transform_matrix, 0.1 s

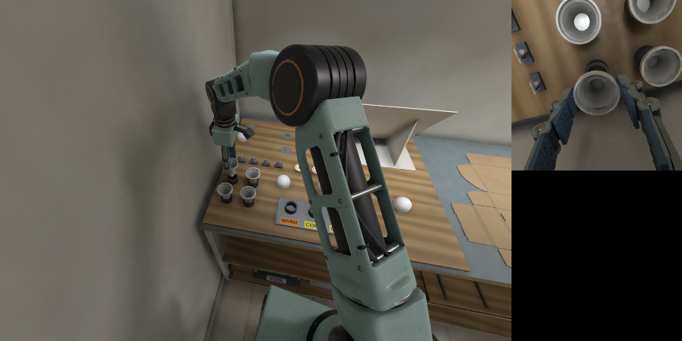R 451 423 123, 0 0 -100, -99 -15 0, 54. Base. Camera -7 161 693, 61 22 -77, 34 -94 0
matrix: 0.148 -0.989 -0.003 0.451 -0.989 -0.148 0.004 0.423 -0.004 0.003 -1.000 0.123; gripper: 0.054
base: 0.000 0.000 0.000

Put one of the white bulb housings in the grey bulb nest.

matrix: 0.148 -0.989 -0.005 0.447 -0.989 -0.148 0.001 0.399 -0.002 0.005 -1.000 0.161; gripper: 0.049
